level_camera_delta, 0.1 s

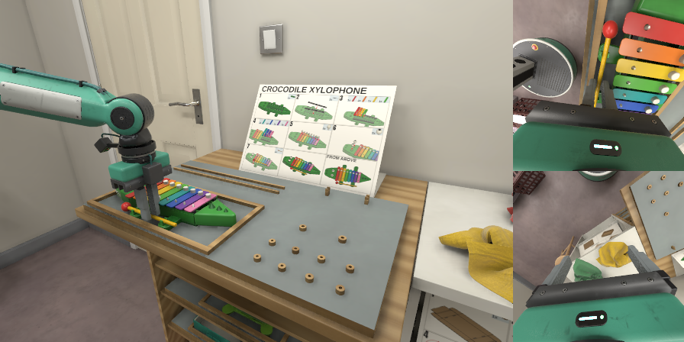R 317 55 214, 0 100 0, -57 0 82, 110. L -238 291 529, 0 100 0, 53 0 85, 13. Base. Camera 336, -1 36 93, 100 4 0

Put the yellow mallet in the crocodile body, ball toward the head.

R500500500 L500484500 B500500500
